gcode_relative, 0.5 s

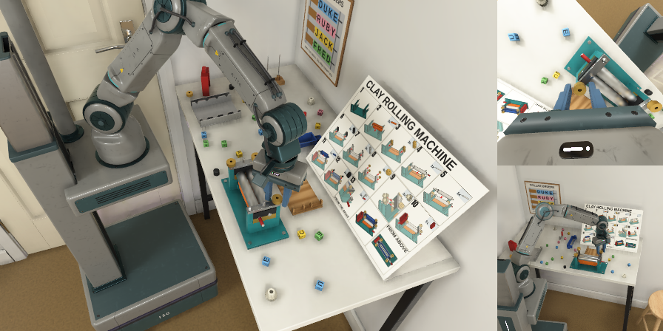R 337 -468 116, 0 1 -100, -59 81 1, 33. Camera 24 -932 796, 32 62 -72, 89 -46 0

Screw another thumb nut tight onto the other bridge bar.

G91 G1 X0.6 Y-0.2 Z-0.7 A-0.1 B0.0 C62.5 S32.9
